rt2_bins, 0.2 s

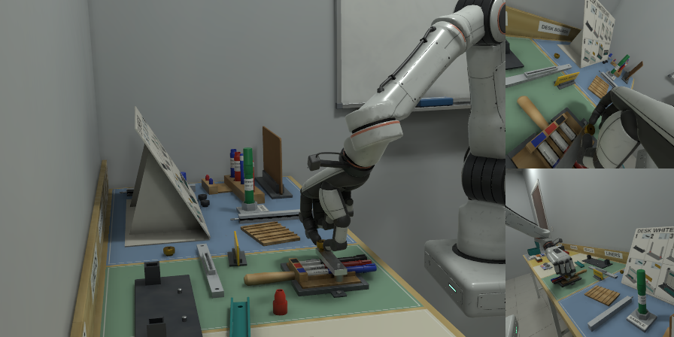R 477 185 41, 1 1 -100, 37 -93 0, 13, tips 26 42 154, 25 89 156, 9 63 98, -14 59 88, -31 58 80. Base. Camera 683 1458 483, -5 -98 -21, -100 6 -3

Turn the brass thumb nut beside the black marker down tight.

0 128 128 128 128 128 128 229 121 129 128 135 127 128 128 128 128 128 128 128 128 128 128 128 128 128
